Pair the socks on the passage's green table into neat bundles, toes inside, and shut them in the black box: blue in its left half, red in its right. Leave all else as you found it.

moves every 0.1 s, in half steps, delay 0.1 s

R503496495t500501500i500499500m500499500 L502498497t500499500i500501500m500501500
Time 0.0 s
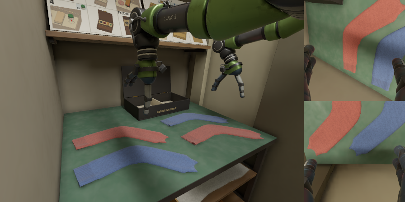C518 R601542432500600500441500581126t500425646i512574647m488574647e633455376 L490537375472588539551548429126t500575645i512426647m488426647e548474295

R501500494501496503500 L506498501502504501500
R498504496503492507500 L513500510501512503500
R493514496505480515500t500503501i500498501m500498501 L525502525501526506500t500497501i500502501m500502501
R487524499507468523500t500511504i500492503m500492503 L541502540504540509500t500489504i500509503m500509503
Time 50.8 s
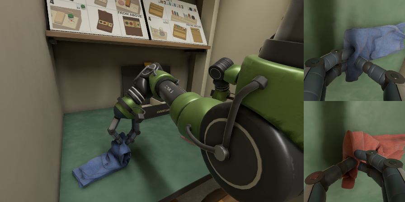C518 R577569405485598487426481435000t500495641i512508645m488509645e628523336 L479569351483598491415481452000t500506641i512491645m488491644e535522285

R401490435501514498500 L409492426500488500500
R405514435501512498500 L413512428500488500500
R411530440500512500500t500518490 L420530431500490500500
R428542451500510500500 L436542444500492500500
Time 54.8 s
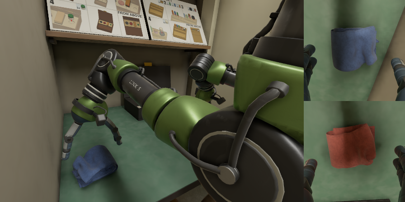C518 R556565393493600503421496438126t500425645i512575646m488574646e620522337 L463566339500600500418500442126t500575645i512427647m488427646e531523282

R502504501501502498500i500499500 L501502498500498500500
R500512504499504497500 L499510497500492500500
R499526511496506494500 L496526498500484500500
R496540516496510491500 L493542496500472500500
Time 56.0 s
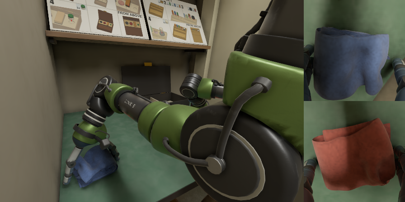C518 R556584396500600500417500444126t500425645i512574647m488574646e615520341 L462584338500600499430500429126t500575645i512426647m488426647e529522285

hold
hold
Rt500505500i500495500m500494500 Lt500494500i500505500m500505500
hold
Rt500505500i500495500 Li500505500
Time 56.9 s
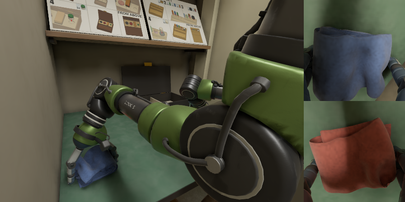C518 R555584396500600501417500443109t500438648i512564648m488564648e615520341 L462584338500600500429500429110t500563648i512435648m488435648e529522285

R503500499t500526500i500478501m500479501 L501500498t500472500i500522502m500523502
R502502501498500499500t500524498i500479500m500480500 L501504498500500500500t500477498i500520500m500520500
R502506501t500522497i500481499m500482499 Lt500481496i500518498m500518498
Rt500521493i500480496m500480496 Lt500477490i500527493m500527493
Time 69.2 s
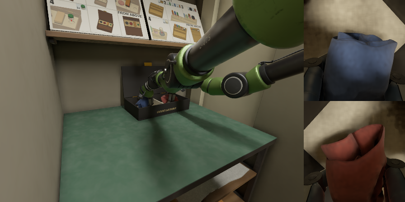C518 R534580490488598517505517402005t500491642i512512645m488513645e591525392 L492580463489596525413479544007t500511643i512487645m488487645e527511357

R502490496t500480503i500517502m500516501 L501490494t500519502i500484501m500484501
R502492496t500481501i500518501m500518500 L501490494t500519500i500482500m500482500
R501490498t500477500i500523500m500523500 L501490494t500523500i500477500m500477500
Rt500476500i500526500m500525500 L501490494t500525500i500475500m500474500
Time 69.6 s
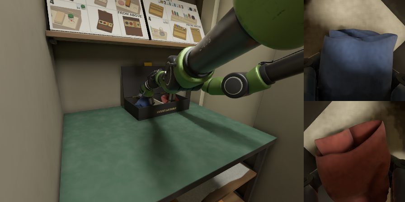C518 R534579490488598517505517402046t500467646i512530647m488531647e591525392 L492579463490596526413479545047t500533646i512469647m488469647e527512356

Rt500475499i500527499m500526499 Lt500525500i500474500m500474500
Rm500519499
R500496496i500511499
Rt500496500
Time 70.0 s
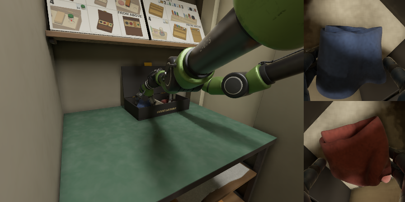C518 R534579491488598517505517402100t500441645i512558647m488558647e591525392 L492578463489596526413479544101t500560646i512442647m488442647e527513356

hold
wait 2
R502496496 L502496492
L501494489
hold
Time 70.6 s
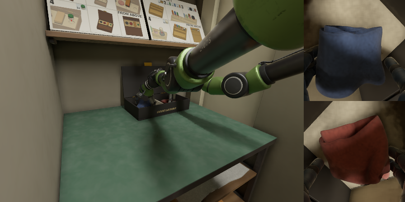C518 R534578490488598517505517402105t500438646i512560647m488560646e591525392 L492578463489596526413479545104t500561646i512440647m488440647e527513356

hold
L500496496
hold
hold
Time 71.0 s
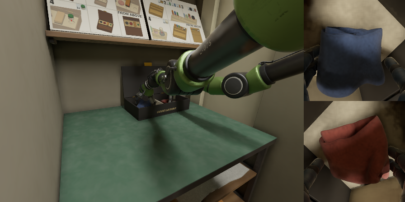C518 R534578490488598517505517402105t500438646i512560647m488560646e591525392 L492578462490596526413479545104t500561646i512440647m488440647e527515355

R502484496502500501500i500501500m500501500 L502484496499498502500t500501500i500499500m500499500
R502466496505500503500 L503466495498496504500
R504440496511500505500 L504438493497494505500
R507420490513500509500t500503500i500497500m500497500 L504418487498494508500t500497500i500503500m500503500
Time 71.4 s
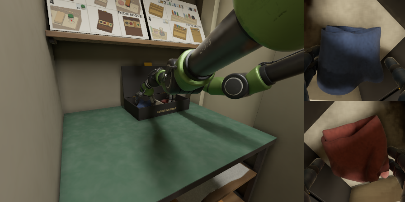C518 R534576490488598518505519402105t500438646i512561647m488561646e591526391 L492576462488596525413478544105t500562646i512439647m488439647e527514355

R518414478516502512500t500505501i500495501m500495501 L511412474506496510500t500493501i500505501m500505501
R530418466519504516500t500502500i500498500m500498500 L520420456512498512500t500497500i500502500m500502500
R541426453521510521500 L525432436514500512500t500492501i500505501m500505501
R549434442522522531500 L528446411t500502499i500498499m500499499
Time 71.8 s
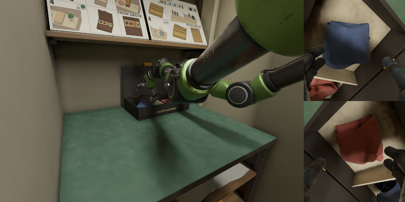C518 R537562488481594527502528404099t500442646i512557647m488558647e595534386 L494562459483595527413472541098t500558646i512442647m488443647e530523351

R553442435523536543500 L527462388i500499499
R553450435523544552500 L519474371t500504499m500498499
R545454442522546555500 L503480368500498500500
R529452461518540558500 L478484373501496498500
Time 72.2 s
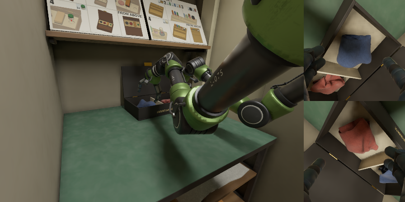C518 R545552478467583545478539411100t500441646i512558647m488558646e604549372 L498554442480593532414467539099t500559645i512442647m488442647e533540337

R510450480512534557500 L451488382500492496500
R495450497506524555500 L427492390501488494500
R483452507504518551500 L413492396501488494500
R476454513503516548500 L405494399503488495500
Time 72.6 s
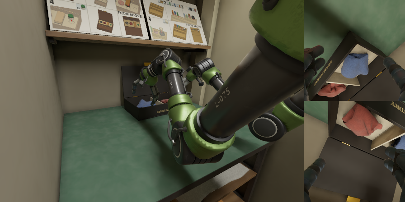C518 R547543473453565560447534422101t500441646i512558647m488558646e609554365 L491552421480593532412469536100t500559645i512442646m488442647e531550324

R471452514504514547500 L402492400503488495500
R464452518503514548500 L402494400503486495500
R456448525504512551500 L406494402503486495500
R444442537507510553500 L417496401503484495500
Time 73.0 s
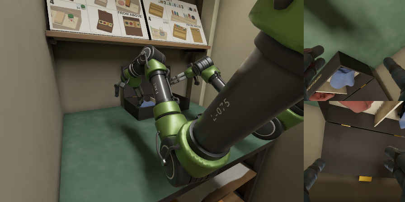C518 R542534477442548566432517429101t500441646i512558647m488558646e607553366 L474551404481593533408472528100t500559645i512442646m488442647e524554315

R433438549511508550500 L434496403503484495500
R421438564518502540500 L457498412503486495500
R414444574521498530500 L474498422502488496500
R411450581520496523500 L490498435501490498500
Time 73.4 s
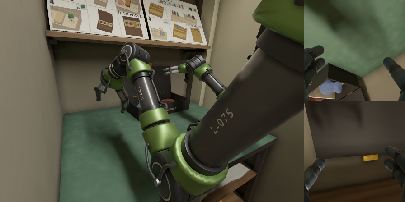C518 R531524485435525572426501433101t500441646i512558647m488558646e602548372 L461550388482593533405475520100t500559645i512442646m488442647e521557307

R416458579518496518500 L501498445501492498500
R435468564515498514500 L506498461501494498500
R454478542511498510500 L507498472
R476488522
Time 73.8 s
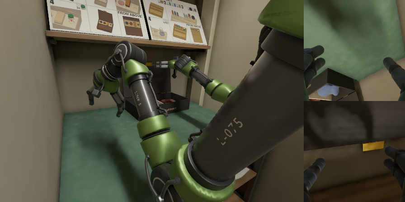C518 R516516500431508572427500431101t500441646i512558647m488558646e593536382 L460550378482593533404476514100t500559645i512442646m488442647e522559302

hold
hold
R503498499
hold
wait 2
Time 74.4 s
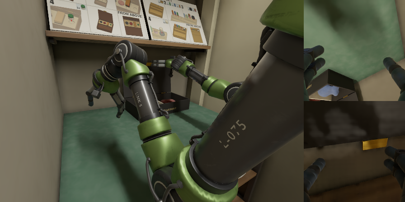C518 R513514503431505572428500431101t500441646i512558647m488558646e591533384 L460550376482593532404476514100t500559645i512442646m488442647e522560301

R504498500 L502500501
L503500504
hold
hold
hold
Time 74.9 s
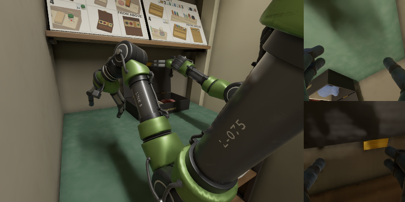C518 R513514503431505572428500431101t500441646i512558647m488558646e591533384 L460550377482593532404476514100t500559645i512442646m488442647e522559301

R498498504
R492498512
R483498525
R479498534
R480498530
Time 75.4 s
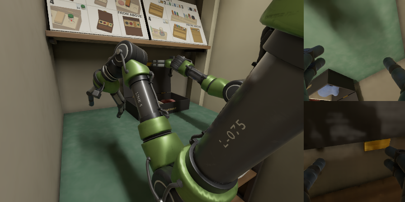C518 R512514505431505572428500431101t500441646i512558647m488558646e590530386 L460550377481593532404476514100t500559645i512442646m488442647e522559301

R485498522
R492496512
R498496504
R500500500
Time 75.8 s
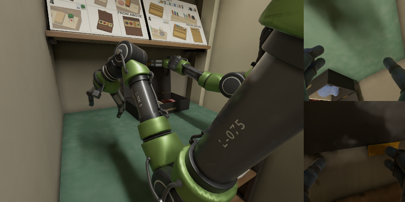C518 R509515510431505572428500431100t500441646i512558647m488558646e587524390 L460550377482593532404476514100t500559645i512442646m488442647e522559301

R501508498
R502518496
R504528496
R504524496
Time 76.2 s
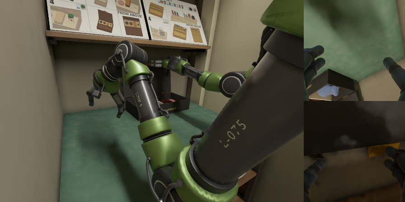C518 R509516510431505572428500431100t500441646i512558647m488558646e587524389 L460550377482593532404476514100t500559645i512442646m488442647e522559301

R504516496
R504512496
hold
hold
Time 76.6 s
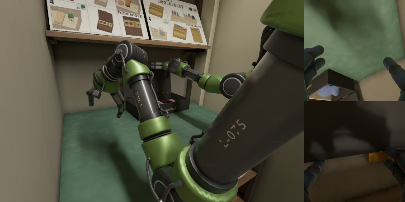C518 R509518509431505572428501431101t500440646i512558647m488558646e588525389 L460550377481593532404476514100t500559645i512442646m488442647e522559301

Rt500501500
hold
hold
R506508492
R512506486
